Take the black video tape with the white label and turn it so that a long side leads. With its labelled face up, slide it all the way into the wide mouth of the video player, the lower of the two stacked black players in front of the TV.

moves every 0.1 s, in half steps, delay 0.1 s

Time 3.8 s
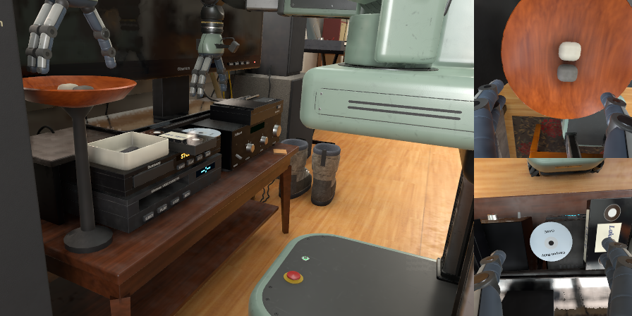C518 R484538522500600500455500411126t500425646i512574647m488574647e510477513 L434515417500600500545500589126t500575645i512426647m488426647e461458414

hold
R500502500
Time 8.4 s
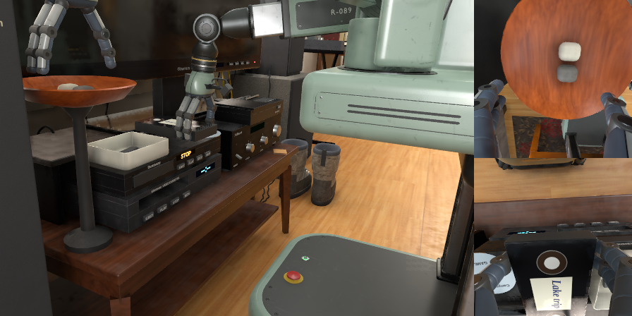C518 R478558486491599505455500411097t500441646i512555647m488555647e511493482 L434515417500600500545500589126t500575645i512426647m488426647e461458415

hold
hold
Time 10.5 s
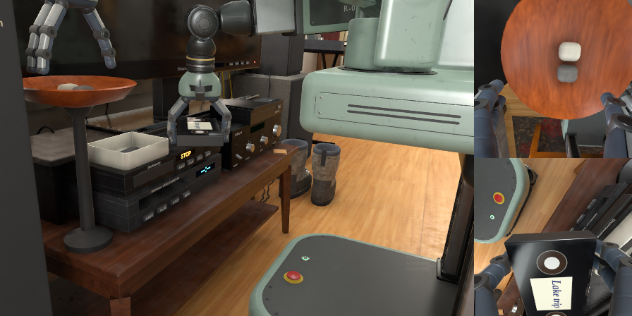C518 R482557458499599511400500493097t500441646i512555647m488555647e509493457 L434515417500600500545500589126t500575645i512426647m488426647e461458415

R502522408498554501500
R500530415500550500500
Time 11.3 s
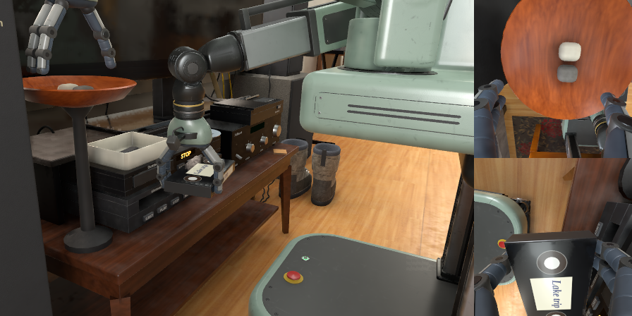C518 R479581439502599510403500526097t500441646i512555647m488555647e502513441 L434515417500600500545500589126t500575645i512426647m488426647e461458415

R482570500
R483550504
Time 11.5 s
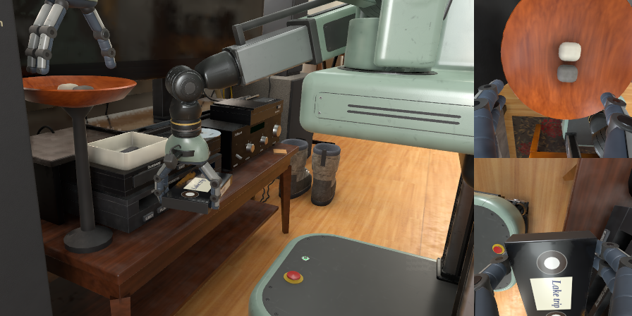C518 R478588439503599510403500526097t500441646i512555647m488555647e500519441 L434515417500600500545500589126t500575645i512426647m488426647e461458415

R488526505
R495512504
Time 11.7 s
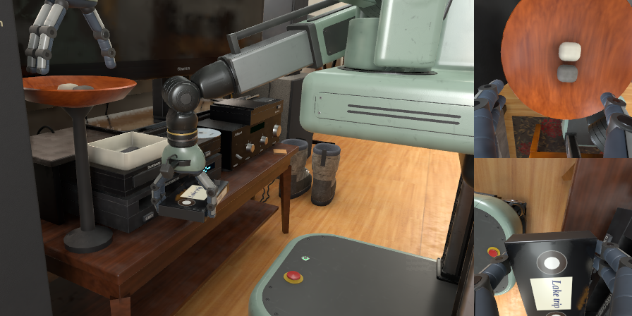C518 R477592439502599510403500526097t500441646i512555647m488555647e499521441 L434515417500600500545500589126t500575645i512426647m488426647e461458415

hold
hold
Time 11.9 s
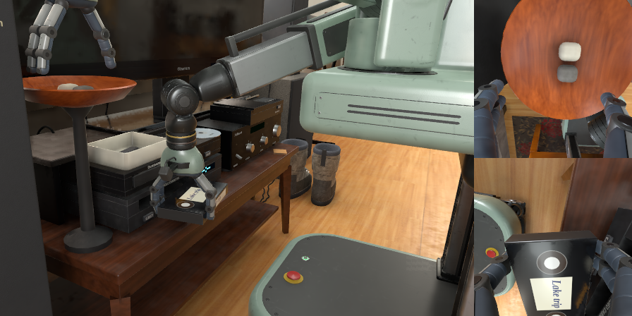C518 R476592440502599510403500526097t500441646i512555647m488555647e498522441 L434515417500600500545500589126t500575645i512426647m488426647e461458415

hold
R501498502
R499498506502498499500
R499498508502496499500
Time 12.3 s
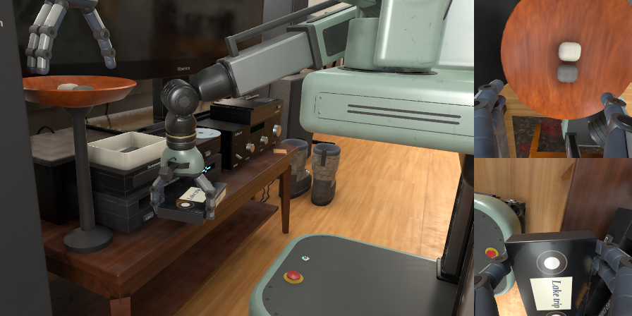C518 R476592440502599510403500525097t500441646i512555647m488555647e498522442 L434515417500600500545500589126t500575645i512426647m488426647e461458415

R498498510502494499500
R498498510502492499500
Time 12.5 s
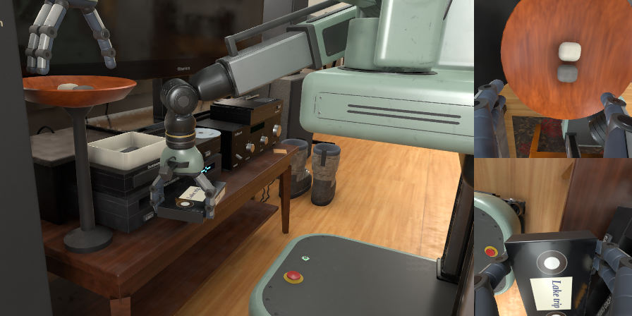C518 R476592441503599510403500524097t500441646i512555647m488555647e498521442 L434515417500600500545500589126t500575645i512426647m488426647e461458415

R496498511502490499500
R495500512500490500500
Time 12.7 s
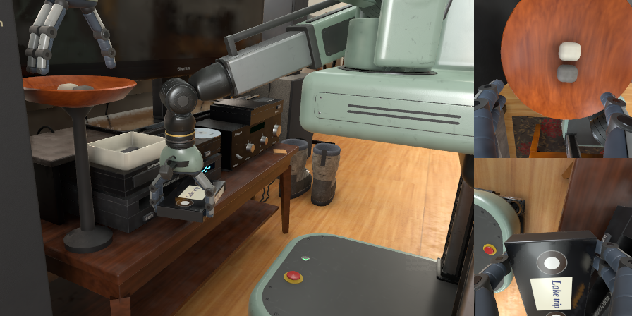C518 R476592442503599510402500521097t500441646i512555647m488555647e498521443 L434515417500600500545500589126t500575645i512426647m488426647e461458415

R493500514501488502500
R490500513501488502500
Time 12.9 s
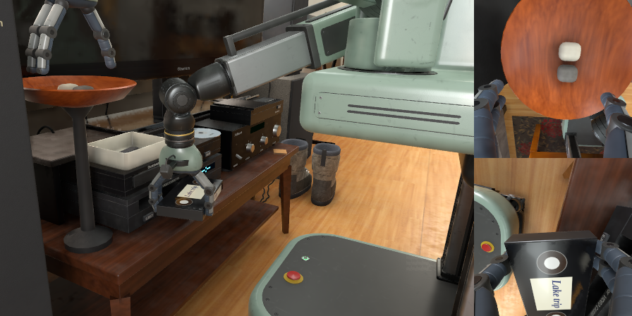C518 R475592443502599510402500518097t500441646i512555647m488555647e497521444 L434515417500600500545500589126t500575645i512426647m488426647e461458415

R490500513503488500500
R490500510502490499500
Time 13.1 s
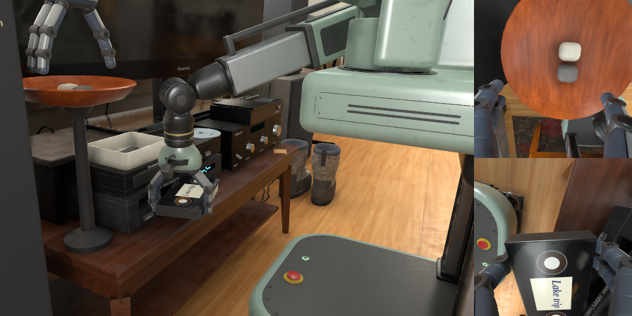C518 R474592444502599511401500514097t500441646i512555647m488555647e497521445 L434515417500600500545500589126t500575645i512426647m488426647e461458415

R494500508
R495500504500496500500
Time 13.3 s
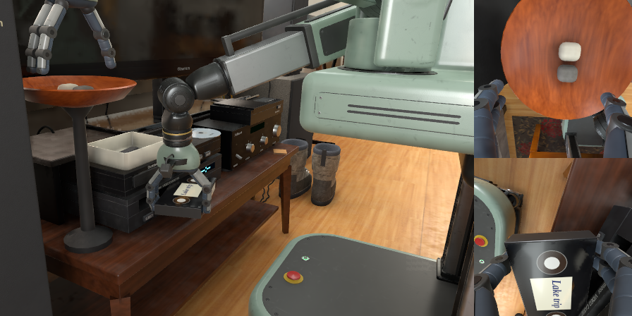C518 R473592445502599511401501512097t500441646i512555647m488555647e496521445 L434515417500600500545500589126t500575645i512426647m488426647e461458415

hold
hold
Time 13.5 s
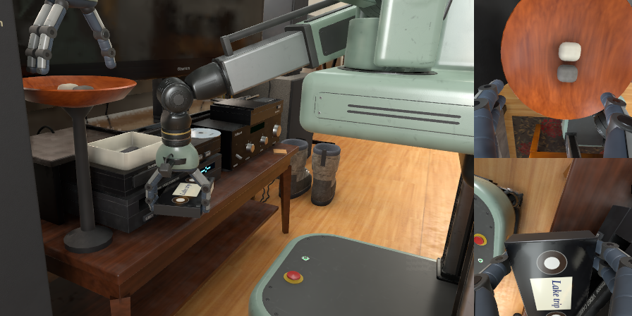C518 R473592445502599511401501511097t500441646i512555647m488555647e496521445 L434515417500600500545500589126t500575645i512426647m488426647e461458415

hold
Rt500513501i500489501m500489501
Rt500501500i500500501m500501500
Rt500498500i500502500m500502500
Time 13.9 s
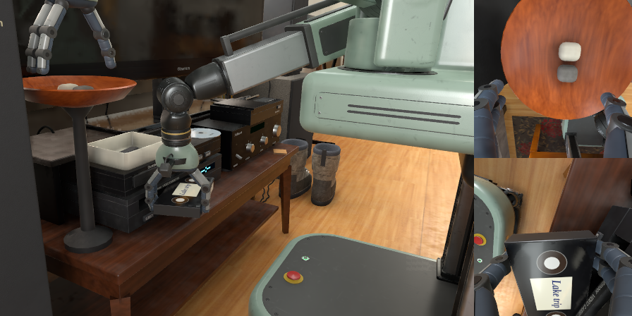C518 R473592445502599511401500511098t500440646i512555647m488555647e496521445 L434515417500600500545500589126t500575645i512426647m488426647e461458415

Rt500496500i500504500m500504500
Rt500495500i500506500m500507500
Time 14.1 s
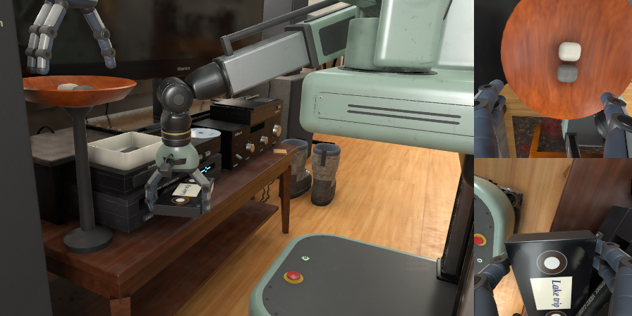C518 R473592445502599511401500511101t500438646i512557647m488557647e496521445 L434515417500600500545500589126t500575645i512426647m488426647e461458415

Rt500496500i500506500m500508500
Rt500499500m500508499
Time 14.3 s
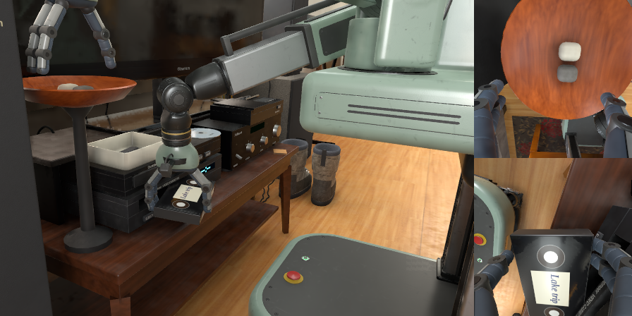C518 R473592445502599511401500511107t500435646i512561647m488558648e496521445 L434515417500600500545500589126t500575645i512426647m488426647e461458415

Rt500501500m500508498
Rm500508498
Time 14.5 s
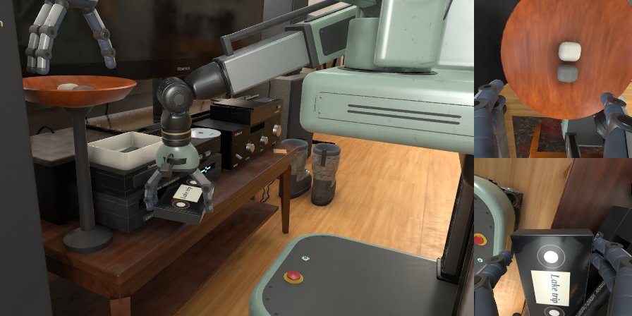C518 R473592445502599511401501511109t500436645i512563647m488560648e496521445 L434515417500600500545500589126t500575645i512426647m488426647e461458415

Rm500509497
R498496501m500509497
R500490500m500510497
R501480502m500510497
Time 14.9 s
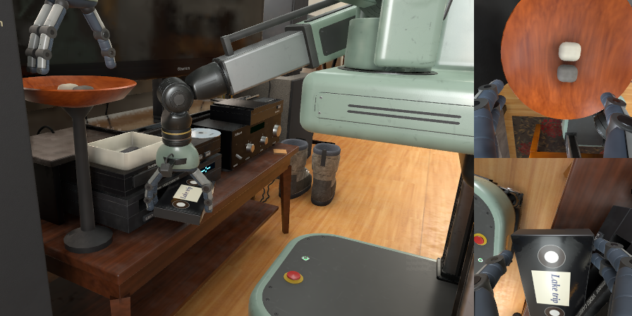C518 R473591445502599511401501511109t500436645i512563647m488560648e496521445 L434515417500600500545500589126t500575645i512426647m488426647e461458415

R503470500m500510496
R510470502498486501500m500510496
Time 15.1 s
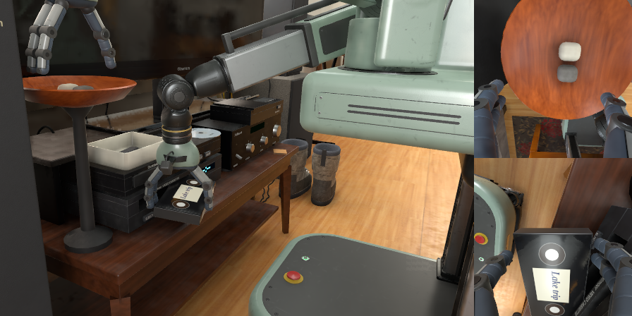C518 R473589445502599511401501511110t500435645i512563647m488562647e496519445 L434515417500600500545500589126t500575645i512426647m488426647e461458415

R522476508497464500500
R536488512496440498500
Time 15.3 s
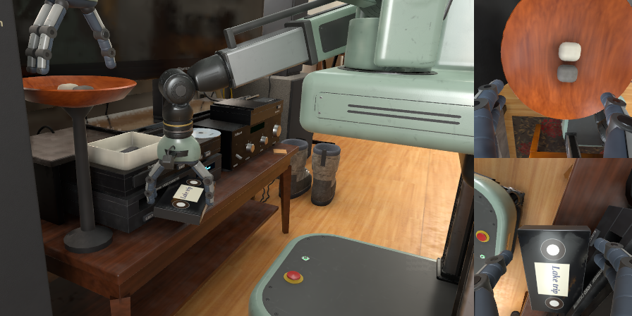C518 R474586445501599510400500503113t500435645i512563647m488568645e498517446 L434515417500600500545500589126t500575645i512426647m488426647e461458415

R545496517495426497500m500499500
R548502518495420497500m500494502
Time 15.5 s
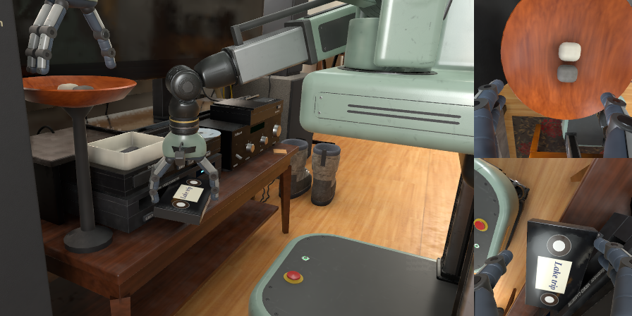C518 R478586446500600509402501482114t500435645i512563647m488570644e502516448 L434515417500600500545500589126t500575645i512426647m488426647e461458415

R548502518495416497500
R551502518496414495500m500495502
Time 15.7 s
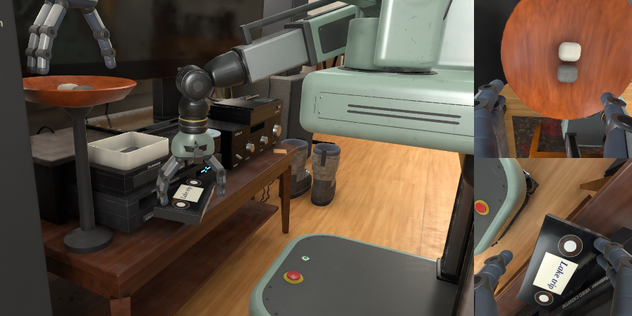C518 R482586448499600507409502459112t500435645i512563647m488566645e507516450 L434515417500600500545500589126t500575645i512426647m488426647e461458415

R551504518495412494500
R552504519495412494500
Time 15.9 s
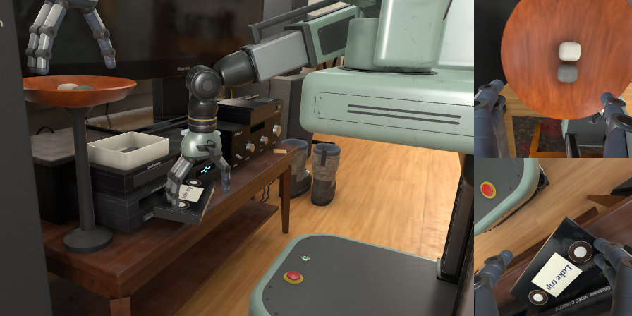C518 R486586449498600505422502437111t500435645i512563647m488564646e511516453 L434515417500600500545500589126t500575645i512426647m488426647e461458415

R552504519493412495500
R549504519495414497500
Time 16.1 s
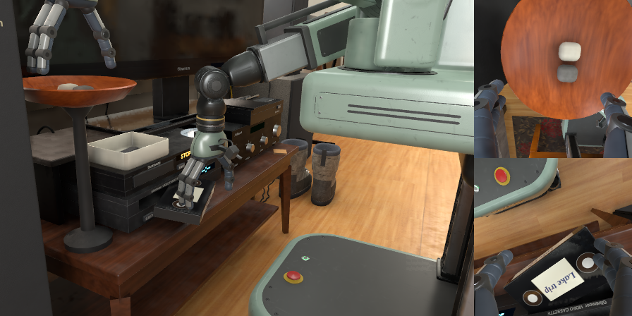C518 R491586451499600503441502419111t500435645i512563647m488563647e515516455 L434515417500600500545500589126t500575645i512426647m488426647e461458415

R545506517495420497500
R534516513497436497500
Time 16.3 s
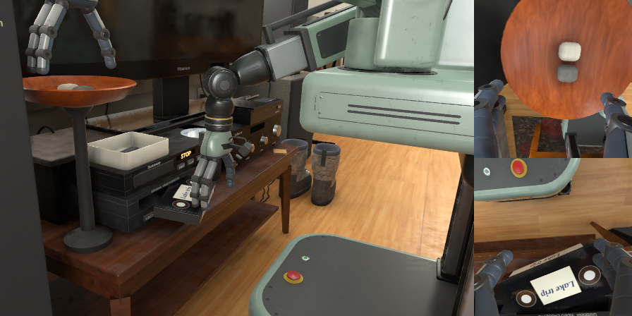C518 R495587453499600501463501407111t500435645i512563647m488563647e519515458 L434515417500600500545500589126t500575645i512426647m488426647e461458415

R519530510497460497500
R507540505
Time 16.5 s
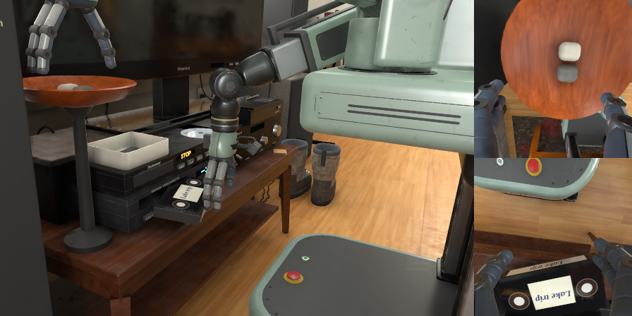C518 R497589453500600500477500403111t500435645i512563647m488563647e520517459 L434515417500600500545500589126t500575645i512426647m488426647e461458415

R500540503500494500500
R498532501
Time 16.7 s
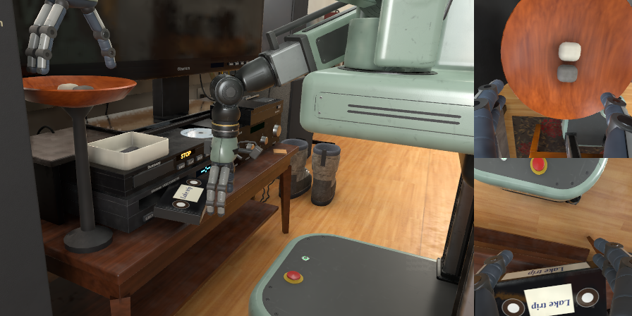C518 R497592454501600500480500402111t500435645i512563647m488563647e520520459 L434515417500600500545500589126t500575645i512426647m488426647e461458415

hold
hold
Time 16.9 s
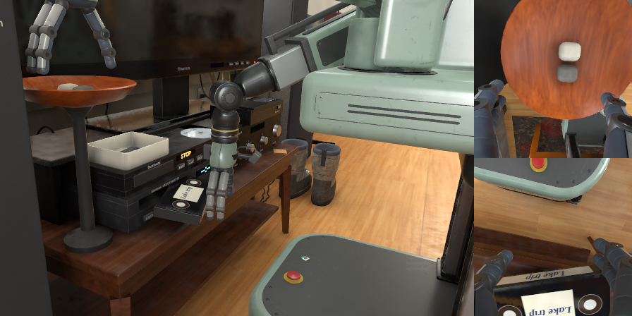C518 R496594454500600500480500402111t500435645i512563647m488563647e520521459 L434515417500600500545500589126t500575645i512426647m488426647e461458415

hold
hold
R491504502
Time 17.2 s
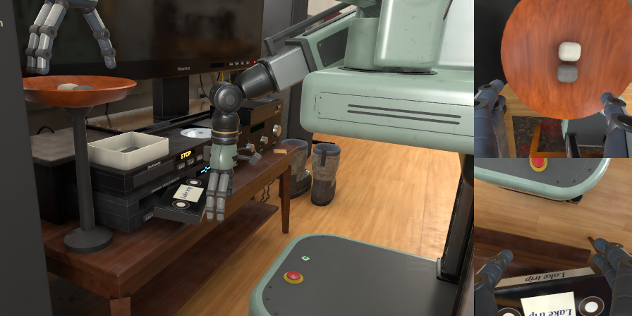C518 R496594454500600500480500402111t500435645i512563647m488563647e520522459 L434515417500600500545500589126t500575645i512426647m488426647e461458415

R484504506
R479504507498502501500
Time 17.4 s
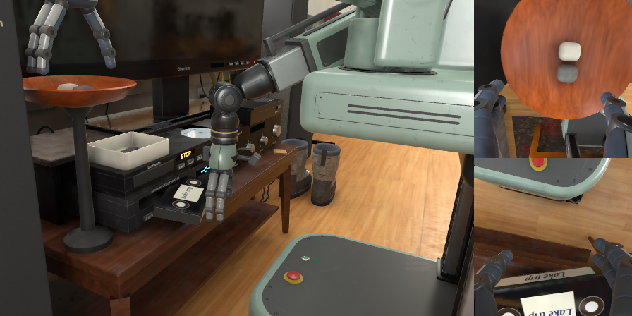C518 R496594454500600500480500402111t500435645i512563647m488563647e519522459 L434515417500600500545500589126t500575645i512426647m488426647e461458415

R482502507498506501500
R487502506500510500500
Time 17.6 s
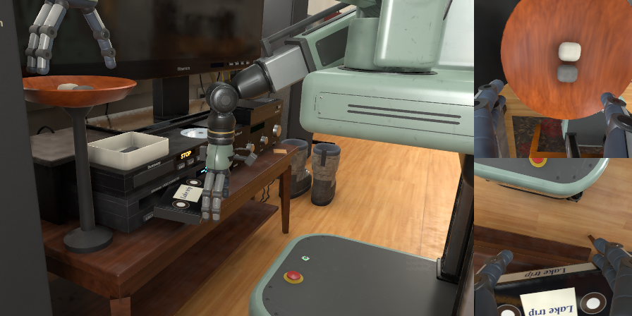C518 R493595455500600500479500402111t500435645i512563647m488563647e517522460 L434515417500600500545500589126t500575645i512426647m488426647e461458415

R487502506500512500500
R488502507500512500500
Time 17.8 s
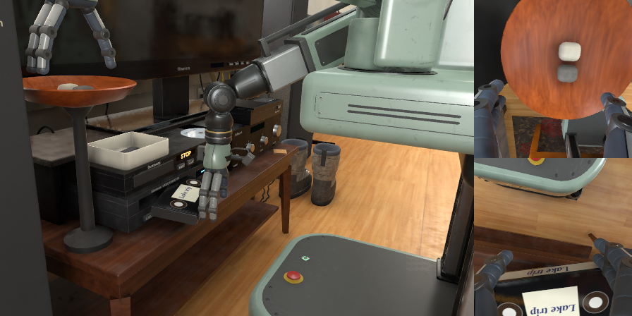C518 R492595455500600500475500403111t500435645i512563647m488563647e516522460 L434515417500600500545500589126t500575645i512426647m488426647e461458415

R488500507500512500500
R487500506500512500500
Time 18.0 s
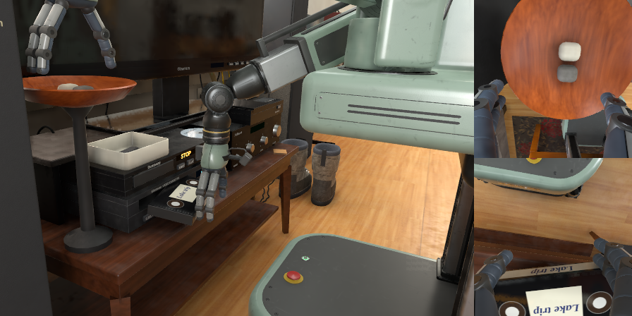C518 R491595456500600500472500404111t500435645i512563647m488563647e515522461 L434515417500600500545500589126t500575645i512426647m488426647e461458415

R488500505500512500500
R488502505500510500500m500499500
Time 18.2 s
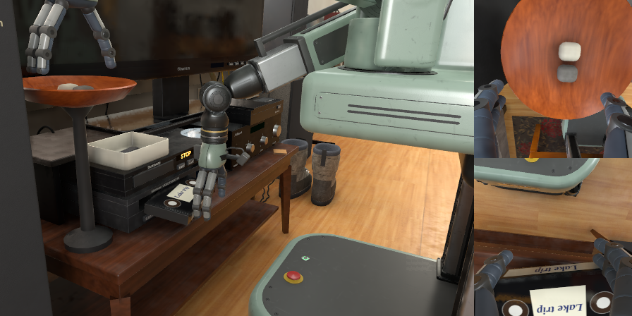C518 R490595456500600500469500405111t500435645i512563647m488563647e514522461 L434515417500600500545500589126t500575645i512426647m488426647e461458415

R488502505500510500500
hold
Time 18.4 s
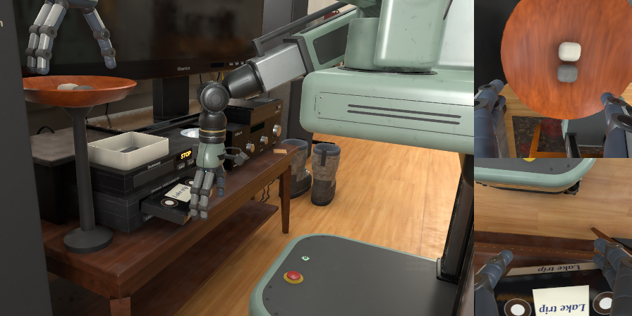C518 R489595457500600500466500406110t500436646i512563647m488563647e513522461 L434515417500600500545500589126t500575645i512426647m488426647e461458415

hold
R498500501
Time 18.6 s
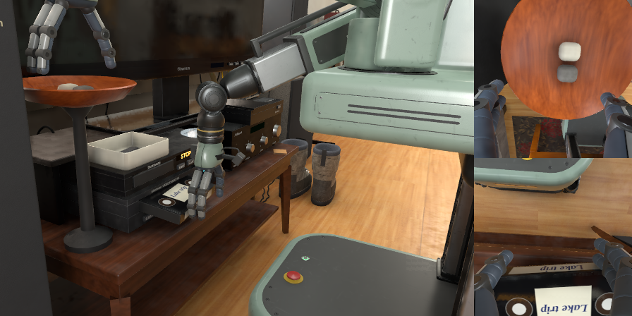C518 R488595457500600500465500406110t500436646i512563647m488563646e512523462 L434515417500600500545500589126t500575645i512426647m488426647e461458415

hold
hold
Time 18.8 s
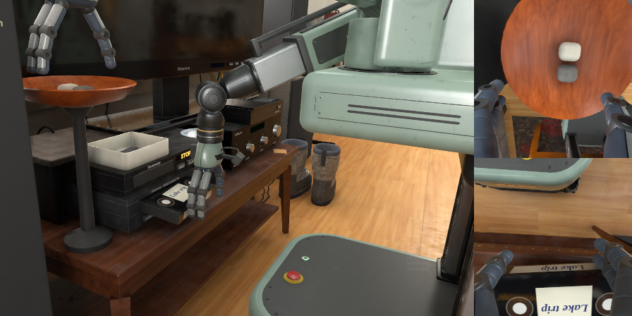C518 R488595457500600500465500406110t500436646i512563647m488563647e512522462 L434515417500600500545500589126t500575645i512426647m488426647e461458415

hold
R493498498
